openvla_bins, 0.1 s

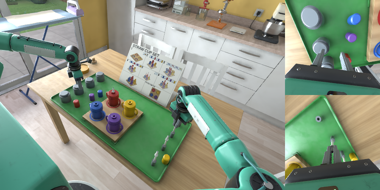R 170 149 761, -10 74 67, 55 60 -58, 7. L -393 -61 934, -10 74 67, 55 60 -58, 48. Base. Camera 721, 10 -73 -67

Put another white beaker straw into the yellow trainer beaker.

129 121 123 128 128 128 0 128 128 128 128 128 128 112 128 128 128
